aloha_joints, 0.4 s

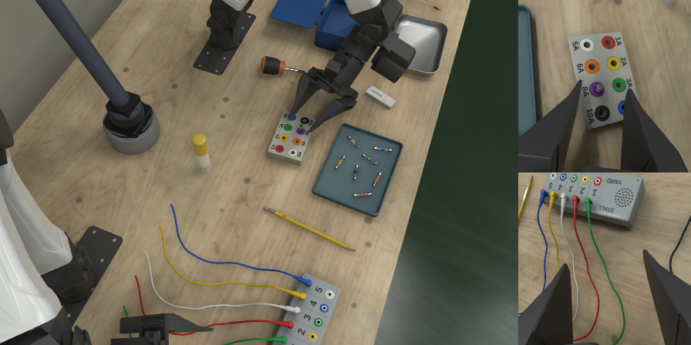R joints -41 -14 136 53 48 120, 329 -346 109, 49 46 -74, 43 -87 -25, 75. L joints 7 21 118 57 47 73, 301 124 45, -29 -65 -70, -94 32 9, 45. Camera 442 -439 797, -20 48 -85, 93 38 0
[0.115, 0.371, 2.064, 0.998, 0.818, 1.281, 0.60, -0.718, -0.249, 2.378, 0.922, 0.838, 2.094, 1.00]

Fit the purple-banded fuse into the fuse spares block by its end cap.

[0.073, 0.263, 1.887, 1.270, 0.957, 1.255, 1.00, -0.718, -0.249, 2.378, 0.922, 0.838, 2.094, 1.00]
